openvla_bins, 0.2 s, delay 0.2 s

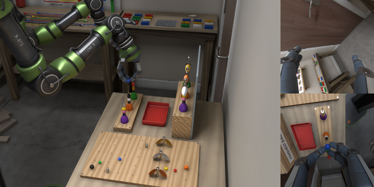R -47 -64 1341, -4 84 54, -97 -16 17, 5, tips 0 -12 146, 12 13 147, -12 7 146. L -75 -286 1578, 77 29 57, -51 82 26, 126, tips 0 75 145, 12 -74 147, -12 -74 147. Base. Camera 826, -1 -85 -53

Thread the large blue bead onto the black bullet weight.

128 128 129 128 128 128 0 128 128 128 128 128 128 128 128 128 128 128 128 128 128 128 255 128 128 128 128 128 128 128 128 128 128 128 128
